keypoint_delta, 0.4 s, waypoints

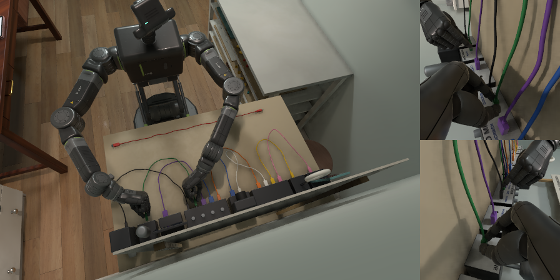R -208 957 116, 31 65 -69, 93 -5 37, 0, tips 17 38 125, 16 57 126, 7 45 63, -11 43 55, -22 42 51. L -10 959 177, 19 62 -76, 98 -4 22, 0, tips 17 -36 124, 17 -56 126, 7 -45 62, -10 -43 56, -22 -42 51. Base. Camera 997, 5 90 43, 100 -6 0

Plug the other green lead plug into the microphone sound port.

R500502497495499497503499500t501522491i503478491r500500500l501500500 L502502497506499501497499499t501481493i503519492m500500500r500500500l501500500 B500500500
